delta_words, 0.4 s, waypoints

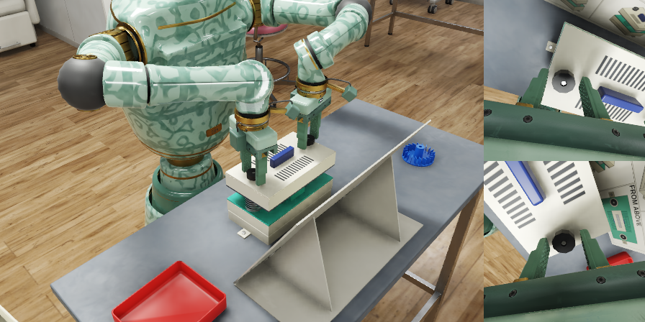R 9 576 766, 0 100 0, 51 0 -86, 46. L 140 577 895, 0 100 -1, -60 -1 -80, 46. Base. Camera 1536, -2 58 81, 100 3 0

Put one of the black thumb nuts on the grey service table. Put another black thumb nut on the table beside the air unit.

R right 1 cw 53 L right 1 cw 53 B500500500
